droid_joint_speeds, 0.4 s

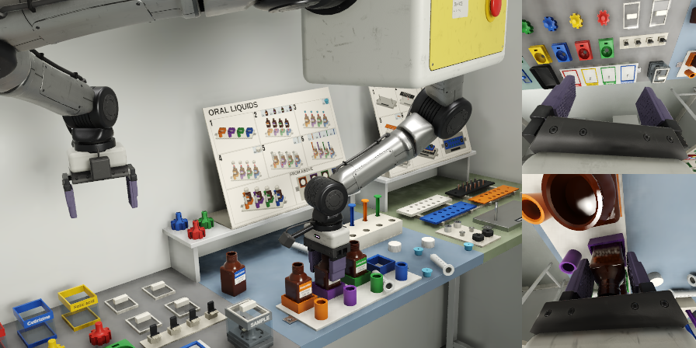R joints 17 38 -74 97 29 -67 -14, 282 -191 912, 0 0 -100, 98 -22 0, 51. L joints 80 46 -110 105 74 -66 36, 472 231 1159, 0 0 -100, -47 -88 0, 94. Torso joints 676. Base. Camera -389 795 1486, 63 -73 -28, -77 -64 -5

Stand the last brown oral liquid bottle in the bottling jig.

[0.01, 0.06, 0.02, 0.14, 0.02, -0.09, 0.03, 0.41, 0.00, 0.00, 0.00, 0.00, 0.00, 0.00, 0.00, 0.00, 0.000, 0.000, 0.000, 0.000]
